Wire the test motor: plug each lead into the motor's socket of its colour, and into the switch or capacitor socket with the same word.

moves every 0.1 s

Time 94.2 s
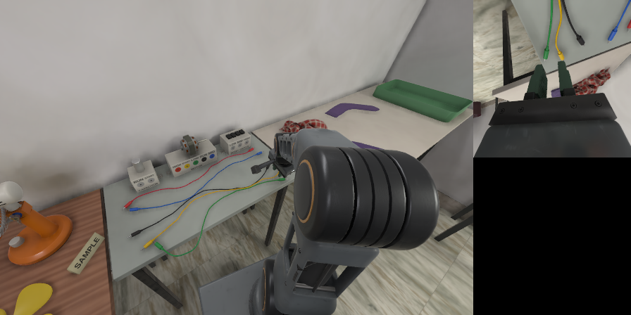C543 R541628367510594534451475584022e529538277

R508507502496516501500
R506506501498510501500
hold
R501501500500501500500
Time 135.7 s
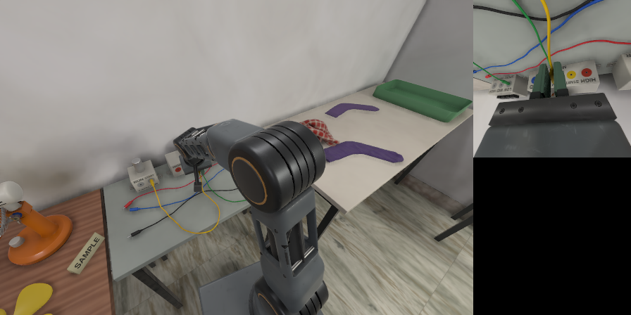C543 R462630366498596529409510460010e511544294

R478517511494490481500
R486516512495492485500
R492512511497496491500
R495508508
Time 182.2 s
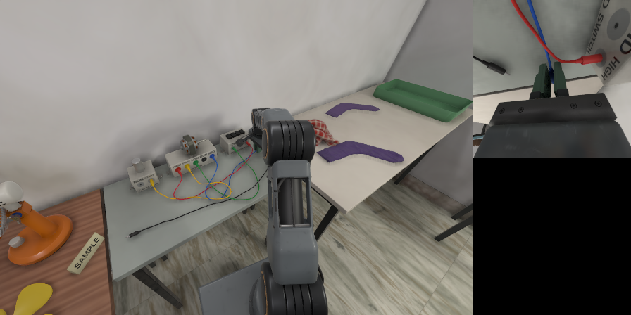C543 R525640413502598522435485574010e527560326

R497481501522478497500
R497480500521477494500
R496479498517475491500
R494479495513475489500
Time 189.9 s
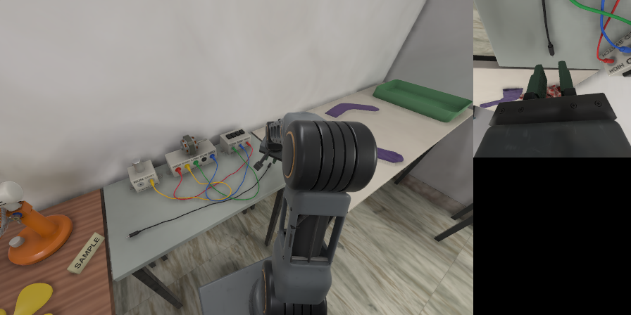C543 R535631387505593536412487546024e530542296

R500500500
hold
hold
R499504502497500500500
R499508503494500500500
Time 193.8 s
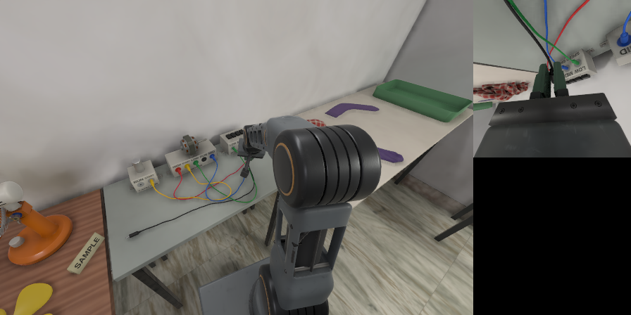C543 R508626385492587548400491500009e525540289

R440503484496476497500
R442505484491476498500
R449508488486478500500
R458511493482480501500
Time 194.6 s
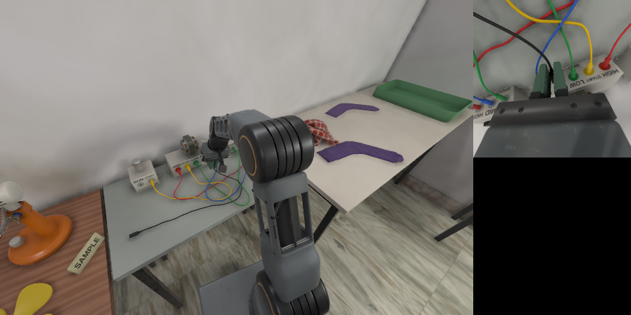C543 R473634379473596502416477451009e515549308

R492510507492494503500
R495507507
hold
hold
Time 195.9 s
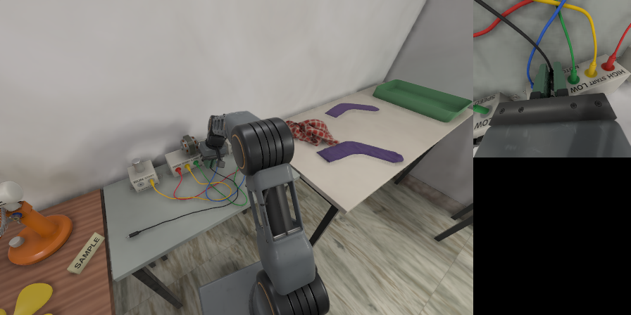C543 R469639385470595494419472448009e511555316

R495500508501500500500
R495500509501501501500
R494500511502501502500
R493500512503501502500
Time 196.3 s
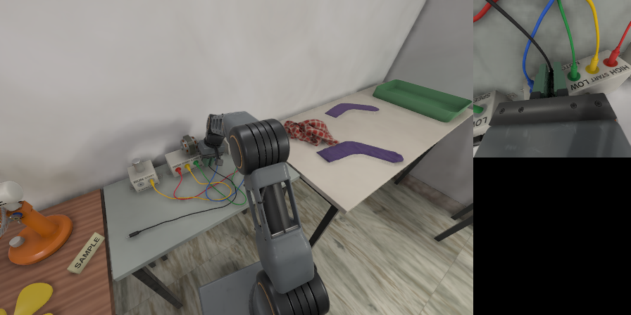C543 R467639388470595494420471448009e510557319

R492500513
R493500511503501501500
R493500512
hold
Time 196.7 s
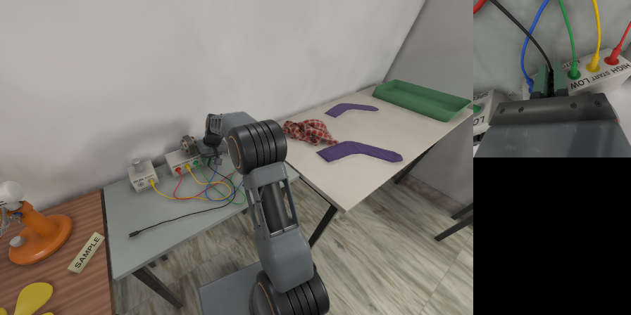C543 R466639389470595494420471448009e509558321

R492501512
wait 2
R495500508503501502500
R497500505502501501500
R499500502501500500500
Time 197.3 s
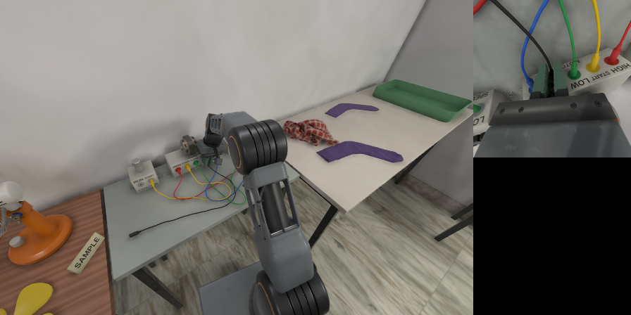C543 R466639388470595494419471448010e510558320

R501499500
R501499499
hold
hold
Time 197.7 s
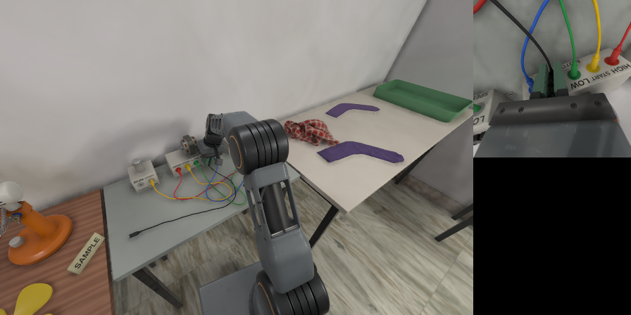C543 R467639388470595494419472448010e510557319

R500499500499500500510
hold
hold
R500500500
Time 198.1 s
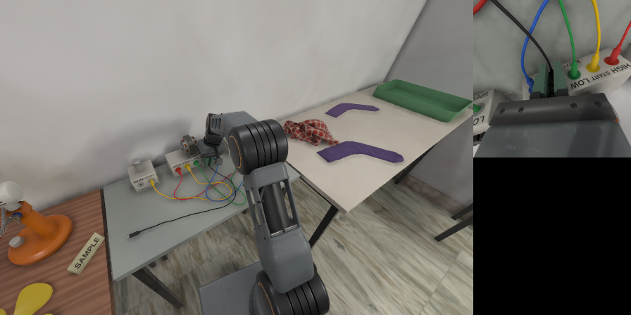C543 R467639388471595494419472448014e510557319

hold
hold
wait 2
R502492498500500500504
R504484495501500500500
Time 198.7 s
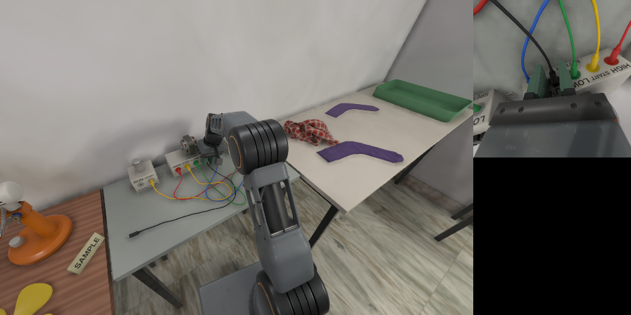C543 R467638388470595493419472448024e510557318

R502481492507497500500
R497483490514493499500
R490481483521489498500
R484479476526486497500
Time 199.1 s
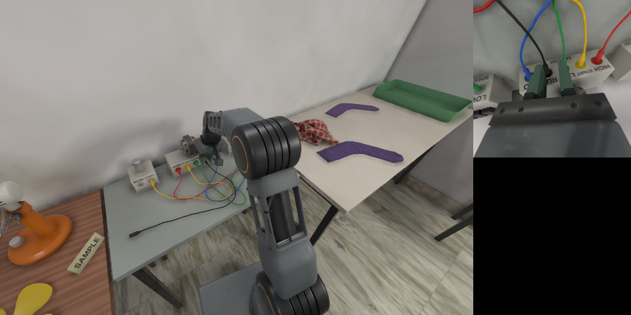C543 R466630383471595509424483437024e512549308

R478479468527482496500
R473483462526479495500
R467488454521476495500
R463493448516473495500
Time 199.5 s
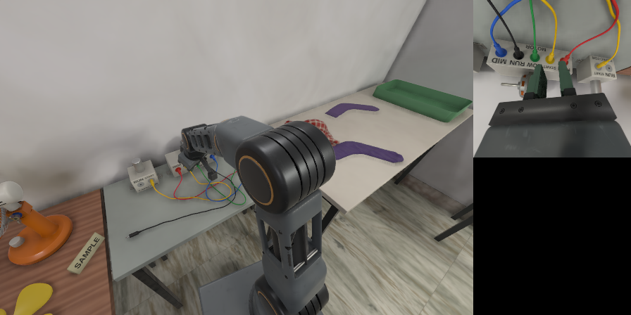C543 R455623367470589535447514417024e515541289

R462497444510470494500
R462500441506469494500
R462503440502469494500
R462506440500468494500
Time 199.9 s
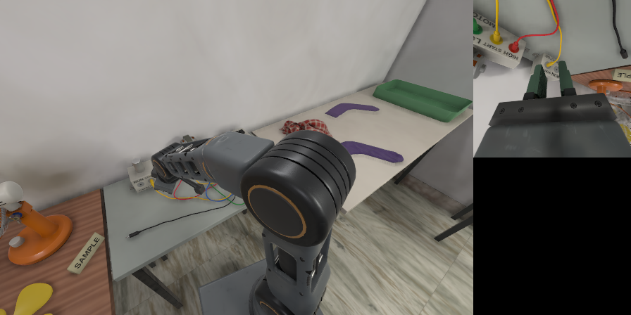C543 R440623343463588530488528405024e517540281

R464511440497467493500
R466515442496468492500
R472516451496473493500
R479515462497479494500
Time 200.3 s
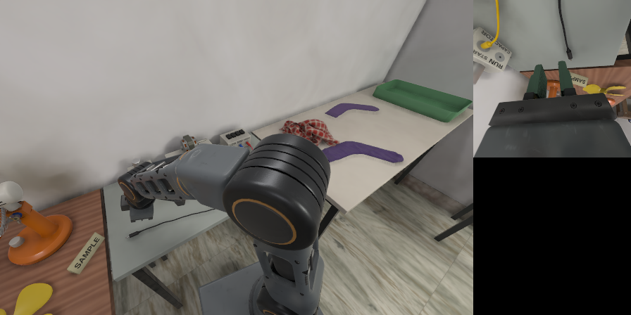C543 R426628319463592511533524409024e511541281

R486511476498487496500
R492506487499493498500
R497503495
hold
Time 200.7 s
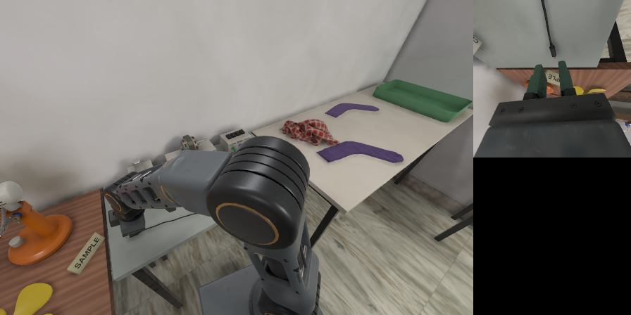C543 R422631312466594505546521414024e507542281

hold
hold
hold
R498503502499500497500
R497508503498500494500
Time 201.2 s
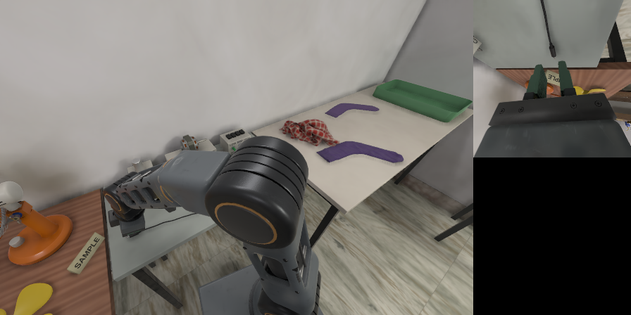C543 R422631313467594504546520413024e506542281

R496514504496500491500
R496518505495500488500
R496520505494500487500
R498520503495500488500
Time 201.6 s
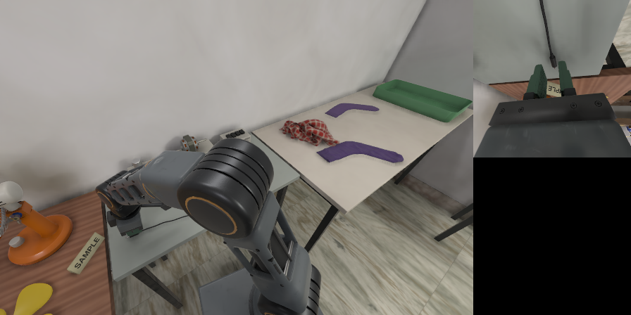C543 R420638314482598498548507413024e496547286

R500517501497500491500
R500515500498500495500
R500513500
R500511500
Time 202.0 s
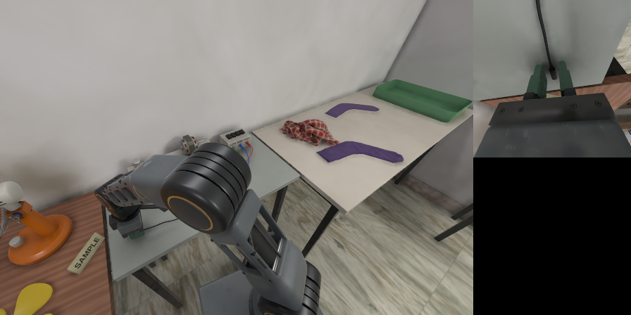C543 R420645315491599494549499413024e491550289

R500506500
hold
hold
R500500500500500500476
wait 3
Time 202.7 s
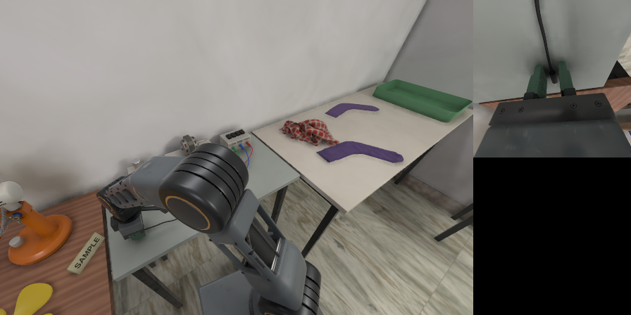C543 R420647315491599494548499413024e490551289

hold
hold
hold
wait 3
R500493501
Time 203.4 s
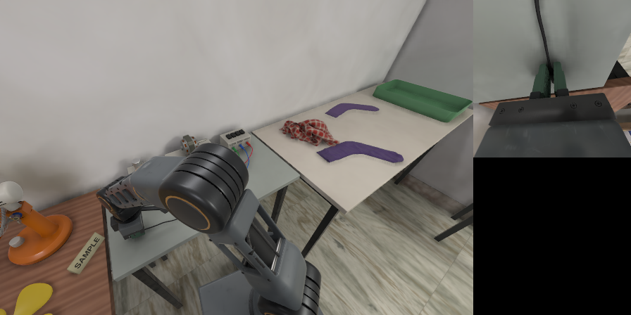C543 R420647315491599494548499413010e490551289

R500487502501501501500
R500485503503505504500
R499486503505510509500
R497483504507516514500
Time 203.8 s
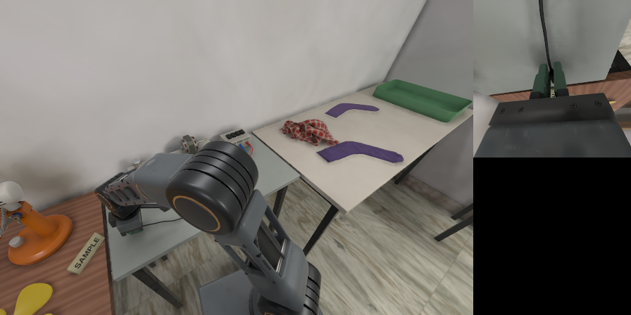C543 R420641316485599499542506409010e494548287

R496479507507520518500
R497476510506523520500
R498476513503524519500
R498478516499524516500
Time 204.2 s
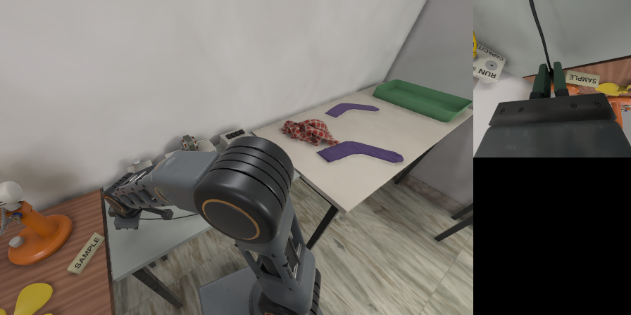C543 R419632320461591516507520402010e504543282

R499483519496524512500
R500489523494524509500
R500496525492524506500
R500503528489525504500
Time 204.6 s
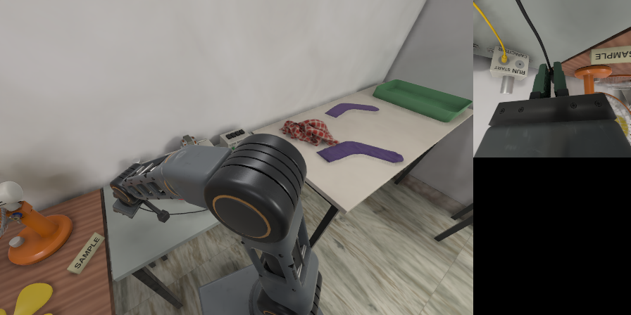C543 R418627329456587523471511405010e506543283

R499507529487527502500
R498510528486528497500
R497513524485527491500
R496514519485525487500
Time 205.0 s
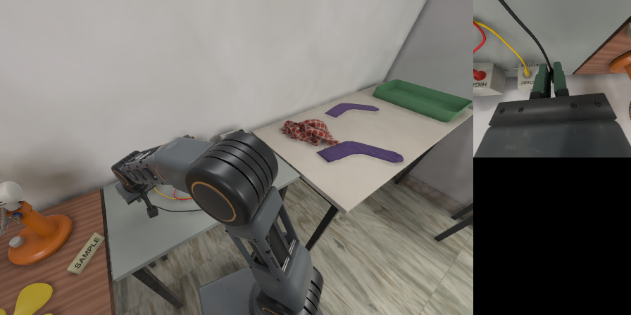C543 R417631340469593520436496423010e498547291

R496514515485522485500
R498511512489518487500
R498509509493513490500
R498506506496507494500
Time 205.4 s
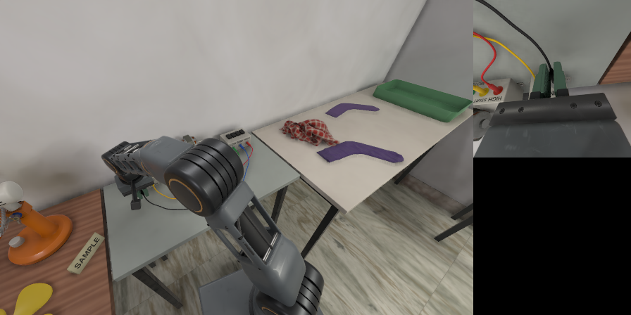C543 R416636345492599509417498444010e487556298

R497506505
R498504504
hold
hold
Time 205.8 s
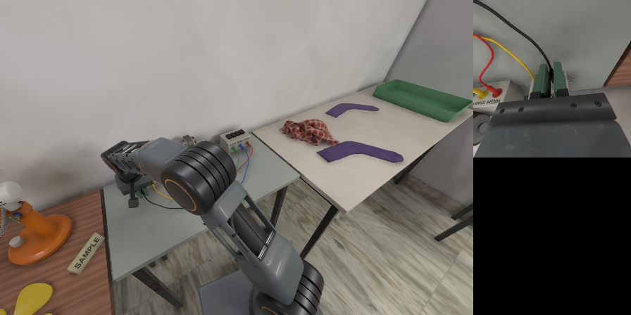C543 R415637347494599508416499445010e485558300

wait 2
R498502502
R496504505
R495504507
R495502507
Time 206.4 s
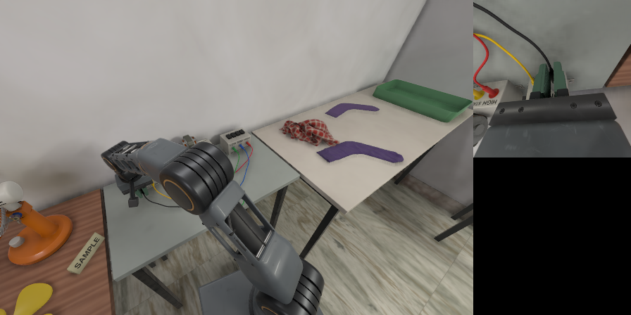C543 R414639348494600508416499445010e484560301

R495501507
R495500508501501500500
R494500510
R493501511502500502500
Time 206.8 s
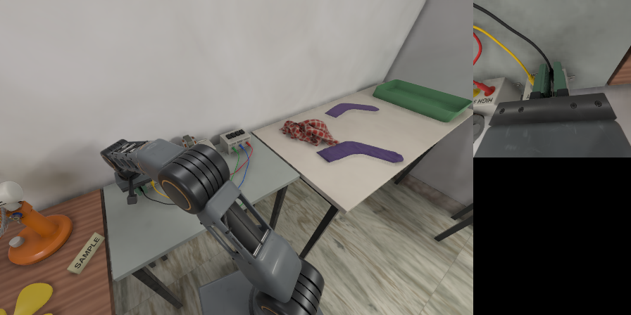C543 R412639351495600508416500446010e481562303

R493501511
R492501512503499502500
R492501512
R491501513
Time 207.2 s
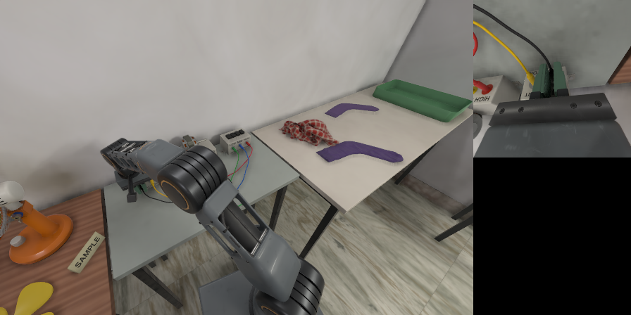C543 R410639353495599509416500446010e480564305

hold
hold
R494501508502499503500
R496500504501499502500
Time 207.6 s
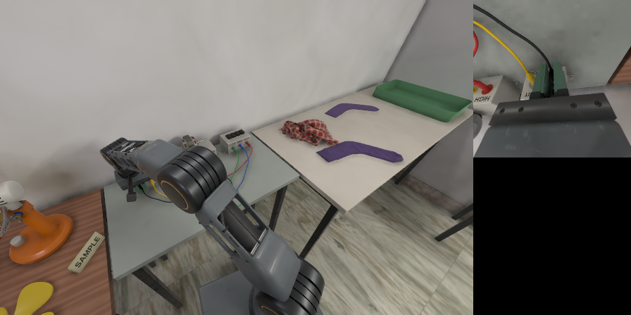C543 R411639353495600508416500446010e480564305

R498500501
R500500499501500501500
hold
R501500500500500500500
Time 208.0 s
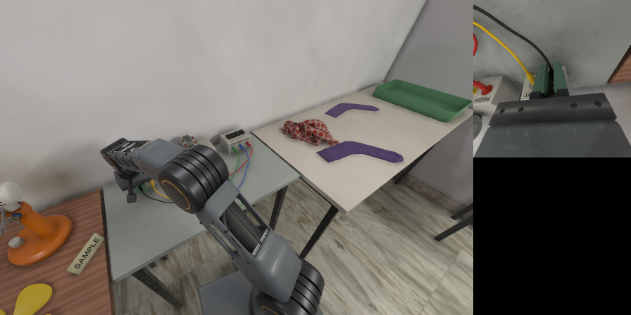C543 R411639352494599508416499446010e481563303

R500500500
R500500499
R500500499500500500510
R500500500
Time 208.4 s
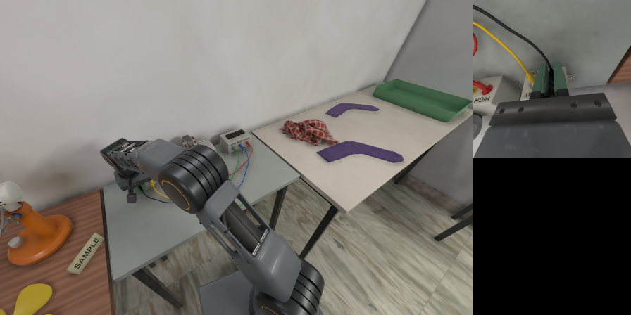C543 R411639352494599508416500446011e481563303

hold
hold
hold
R500499501
hold
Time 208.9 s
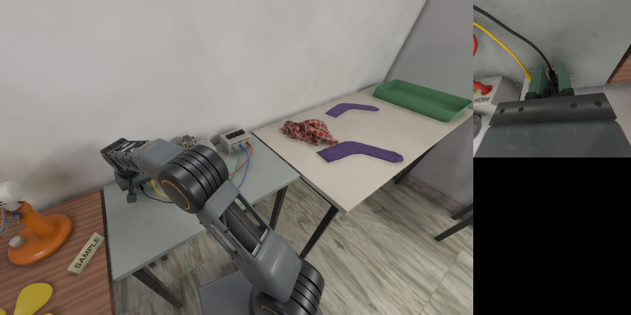C543 R411639352494599508416499446020e481563304

R500500501
hold
hold
R502493498
R503485495
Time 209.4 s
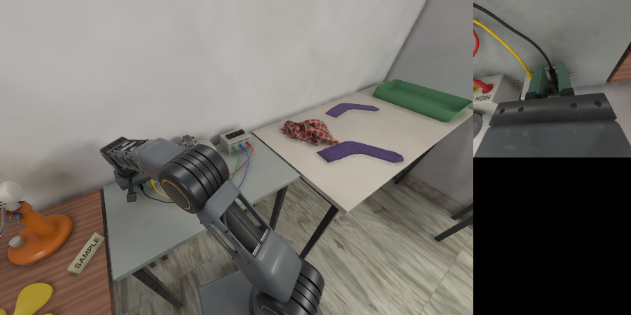C543 R411637352494599508416499446020e482563303

R506475490501500503500
R508469486503500507500
R511465481504499510500
R512465477504499511500
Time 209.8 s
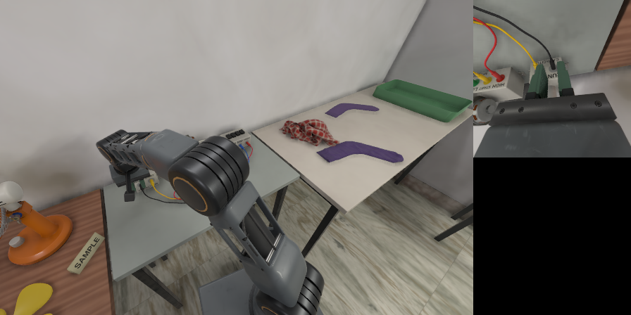C543 R415624345483598512417493445020e490553297

R514465474505499511500
R516465471505500512500
R517465470505500512500
R517466470505500512500
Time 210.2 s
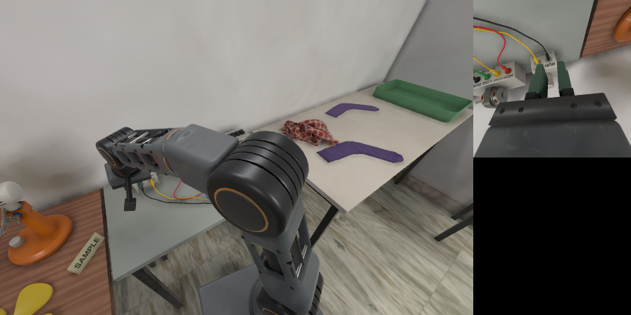C543 R422610333467592520419483444020e507542284

R514472475504499510500
R511478481503499507500
R506486488501500504500
R504492492501500502500
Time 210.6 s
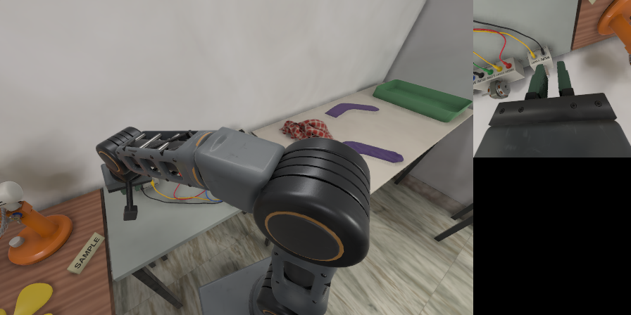C543 R426601326458588523421477443020e520539276

R502496497
hold
hold
hold
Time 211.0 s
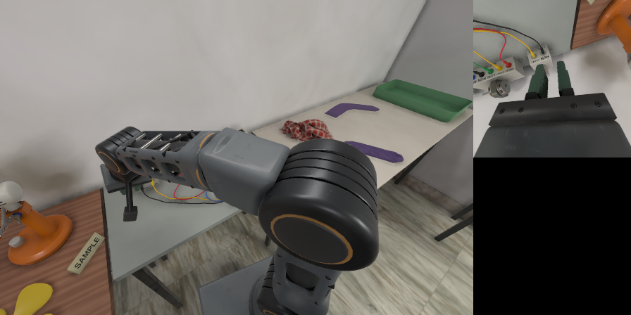C543 R426601326458588523421477443020e521539275

hold
hold
hold
hold
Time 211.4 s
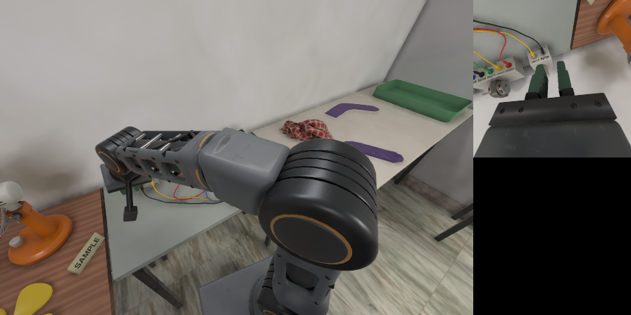C543 R426601326458588523421477443020e521539276

hold
hold
hold
hold
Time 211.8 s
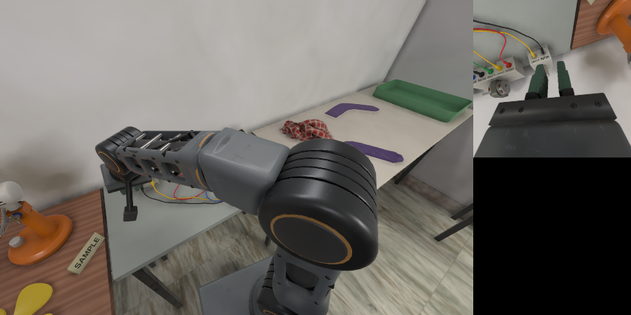C543 R426601326458588523421477443020e521539276

done
